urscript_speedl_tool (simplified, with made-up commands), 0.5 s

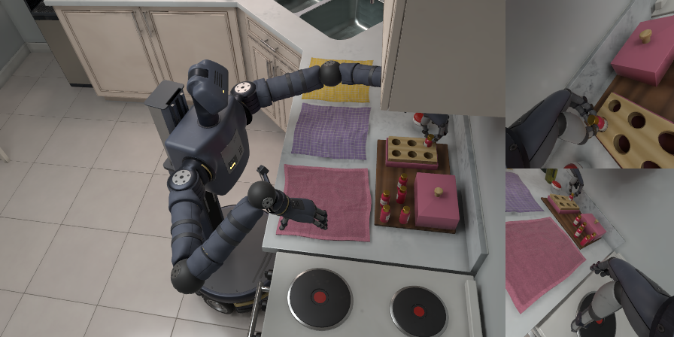R 20 1114 704, 0 100 0, 98 0 17, 96, tips 15 -12 123, 21 106 124, 4 106 125, -13 107 122, -28 104 102. L 495 1194 1081, 0 100 1, -82 -1 57, 11, tips 15 -34 124, 24 -63 125, 6 -58 125, -10 -43 56, -22 -42 51. Base. Camera 2196, -9 77 64, 99 11 0

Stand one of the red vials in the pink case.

right: speedl(in_tool([0.000, 0.000, 0.000, 0.00, 0.00, 0.00]), a=5)
right: rq_move(0)
right: set_thumb([0.000, 0.000, 0.000])
right: set_index([0.000, 0.000, 0.000])
right: set_middle([0.000, 0.000, 0.000])
right: set_ring([0.000, 0.000, 0.000])
right: set_little([0.000, 0.000, 0.000])
left: speedl(in_tool([0.000, -0.001, 0.016, 0.00, 0.00, 0.00]), a=5)
left: rq_move(254)
left: set_thumb([0.000, 0.000, 0.000])
left: set_index([0.000, 0.000, 0.000])
left: set_middle([0.000, 0.000, 0.000])
left: set_ring([0.000, 0.000, 0.000])
left: set_little([0.000, 0.000, 0.000])
set_base([0.000, 0.000, 0.000])
